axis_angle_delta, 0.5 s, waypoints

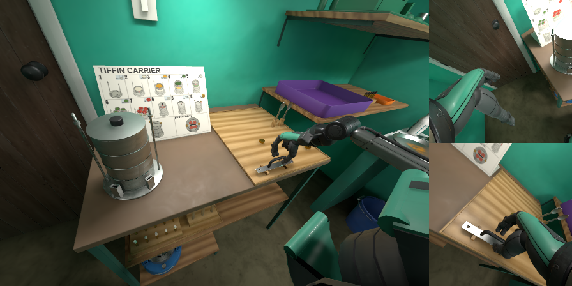R 338 -525 70, -1 1 -100, 98 -18 -1, 26, tips 15 26 124, 24 68 126, 6 67 125, -10 40 66, -21 39 60. L 458 244 282, 0 0 -100, -100 0 0, 96, tips 15 12 123, 21 -106 124, 4 -106 125, -13 -107 122, -28 -104 102. Base. Head -35 29. Camera 163 -52 439, 60 -50 -62, -56 -82 12

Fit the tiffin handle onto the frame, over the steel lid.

right position: 0.0 0.0 -0.2; rotation: -0.31 -0.75 -0.58 0.1; gripper: 1.6; thumb: 0.0 0.5 0.0; index: 0.0 -0.6 0.0; middle: 0.0 -0.5 0.0; ring: 0.0 0.0 0.0; little: 0.0 0.0 0.0
left position: 0.0 0.0 0.0
base: 0.0 0.0 0.0
head: 0.1 0.0
